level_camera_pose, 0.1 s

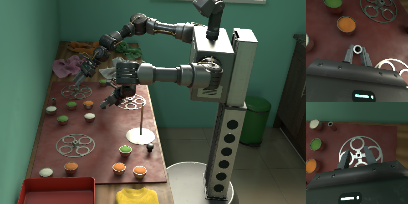R -360 1007 1912, -63 71 -32, -45 0 89, 42. L -186 1049 1752, -64 71 30, 43 0 90, 21. Base. Camera 1083, 4 50 86, 100 -8 0
R410752728437571468455500589042 L454762688436571530543500590021 B500500500

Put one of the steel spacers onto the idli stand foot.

L454761688437571532545500589013
